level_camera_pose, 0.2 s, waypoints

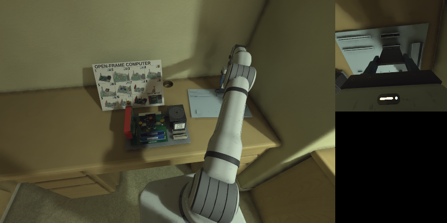R 395 650 782, 0 100 -1, 100 0 1, 69. Camera 778, 0 77 64, 100 0 0
R599663445500600499600500501069

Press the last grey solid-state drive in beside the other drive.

R594654440500600499600500502059
